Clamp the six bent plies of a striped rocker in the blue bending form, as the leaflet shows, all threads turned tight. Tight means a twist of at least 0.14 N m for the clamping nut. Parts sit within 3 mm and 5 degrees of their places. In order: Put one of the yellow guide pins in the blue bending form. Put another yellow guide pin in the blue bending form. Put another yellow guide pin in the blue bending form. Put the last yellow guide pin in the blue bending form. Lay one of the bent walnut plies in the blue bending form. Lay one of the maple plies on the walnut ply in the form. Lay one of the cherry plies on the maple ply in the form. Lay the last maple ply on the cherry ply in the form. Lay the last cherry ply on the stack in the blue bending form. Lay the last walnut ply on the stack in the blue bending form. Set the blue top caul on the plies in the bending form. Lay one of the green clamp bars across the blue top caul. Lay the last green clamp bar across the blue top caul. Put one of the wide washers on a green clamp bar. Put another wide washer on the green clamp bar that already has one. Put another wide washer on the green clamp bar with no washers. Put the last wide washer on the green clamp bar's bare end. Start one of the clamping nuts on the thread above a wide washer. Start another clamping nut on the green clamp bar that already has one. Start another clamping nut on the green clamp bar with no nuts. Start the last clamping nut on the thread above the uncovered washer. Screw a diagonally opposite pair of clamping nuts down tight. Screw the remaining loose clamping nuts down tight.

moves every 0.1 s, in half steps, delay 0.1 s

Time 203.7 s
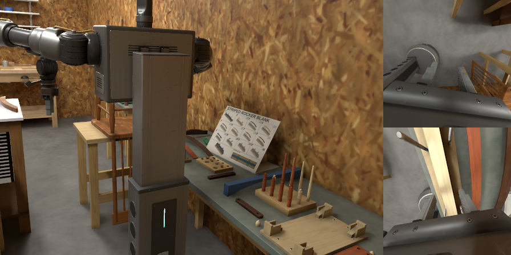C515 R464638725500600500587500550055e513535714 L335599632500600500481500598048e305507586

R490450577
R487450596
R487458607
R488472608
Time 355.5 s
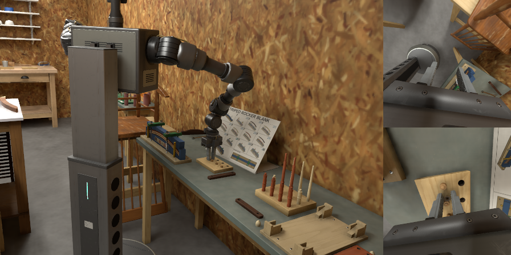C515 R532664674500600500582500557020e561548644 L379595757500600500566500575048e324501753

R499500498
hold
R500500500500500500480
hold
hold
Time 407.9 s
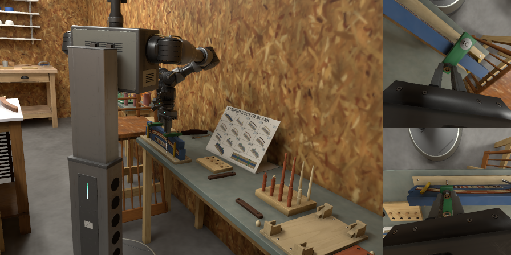C515 R470633694500600500432500574020e521529698 L457633752499600500422500562020e402542744

hold
R502500499500500500480 L500500500500500500480
hold
hold
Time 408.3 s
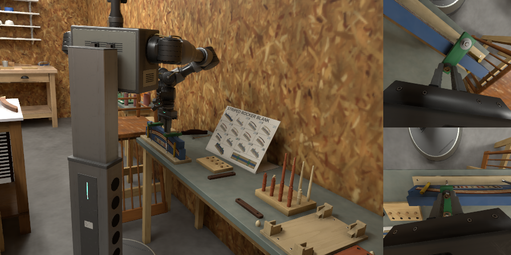C515 R470633694500600500432500573012e521529698 L457633752499600500422500562013e402542744

hold
R498500501500526500500 L500500500500526500500
R498500501500572500500 L500500500500572500500
R498500501500608500500 L502500499500606500500e505472502
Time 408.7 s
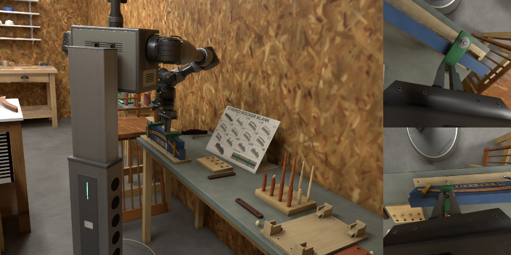C515 R471633694500600500451500587012e521530697 L457633752499600500438500579012e402541745

R498500501500618500500 L502500499500616500500
R498500501500620500500 L502500499498618501500
R498500501500620500500e505510496 L502500499498618501500
R498500501500622500500 L502500499499620498500e515466500
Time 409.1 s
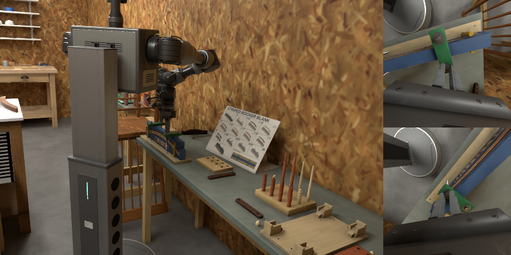C515 R471633694500600499534501594012e523533696 L457633752499600500518500598012e404535745

R498500501502622499500 L501500497499620498500
R498500501502622499500 L501500497498620501500
R498500501500620500500 L501500497498620501500
R499500503500618500500e503510497 L501500497498618501500e509486494
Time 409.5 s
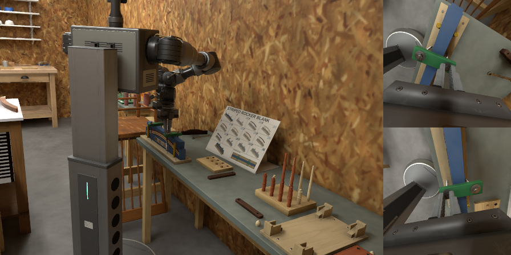C515 R470633694500600499594500534012e524536695 L457633752499600500587500549012e407528744

R499500503500620500500 L501500497498620501500e501498497
R499500503502622499500 L501500497497620499500e498500501
R499500503502622499500 L501500497497620499500e498500501
R499500503500620500500 L499500498498618501500e500504500
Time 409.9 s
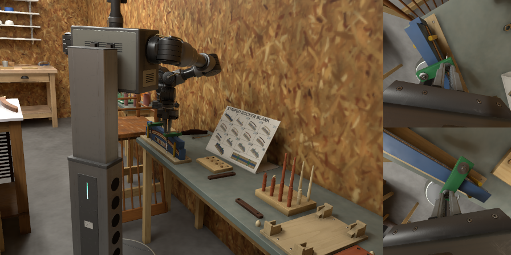C515 R470634694500600500586500450012e525538694 L457633752500600500594500466012e407528744

R501500502500622500500 L499500498498620501500e500504500
R501500502500620500500e498500501 L499500498498620501500e499500498
R501500502500618500500e494488507 L499500498498618501500e501500497
R501500502500620500500 L499500498498618501500e497500499
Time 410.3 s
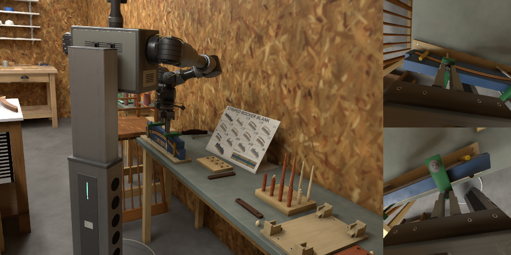C515 R470634694500600500516500401012e525539693 L457634752500600500534500406012e408528744

R500500500500618500500 L499500498498618501500e497500499
R500500500499618498500 L499500498498618501500e500502500
R500500500500620500500e498502501 L499500498498620501500e497502499
R500500500500620500500e496488506 L499500498498618501500e497502499
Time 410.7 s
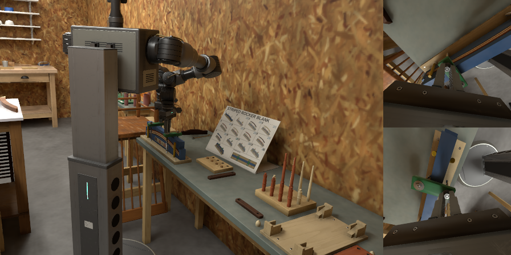C515 R470634694500600500435500424012e526540693 L457634752500600500450500413012e407528744

R500500500500620500500 L499500498498618501500
R500500500500594500500 L500500500498594501500
R500500500500548500500 L500500500498548501500
R500500500500514500500
